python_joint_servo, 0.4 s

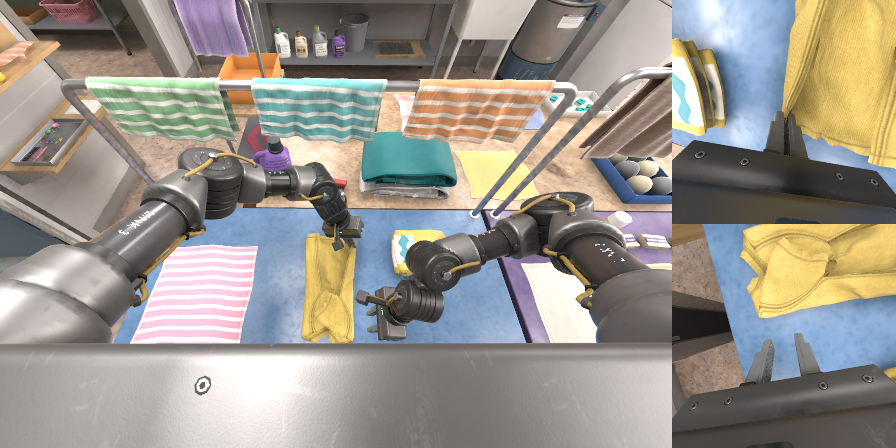R joints 58 26 -112 127 -53 -45 84, 253 -94 930, 0 31 -95, 100 -1 0, 30. L joints 69 -1 -112 62 -45 4 -40, 497 -54 899, -8 -35 -93, 23 91 -35, 4. Torso joints 944. Base. Head 0 58. Camera 119 0 1625, 53 0 -85, 0 -100 0
right.servo_j([1.013, 0.459, -1.951, 2.213, -0.925, -0.792, 1.462])
right.gripper.move(0.030)
left.servo_j([1.200, -0.024, -1.953, 1.082, -0.789, 0.064, -0.696])
left.gripper.move(0.004)
torso.move(0.944)
base.move(0.000, 0.000, 0.000)
head.move(-0.001, 1.013)

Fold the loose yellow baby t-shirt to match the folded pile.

left.servo_j([1.159, 0.108, -1.901, 1.162, -0.696, 0.050, -0.694])
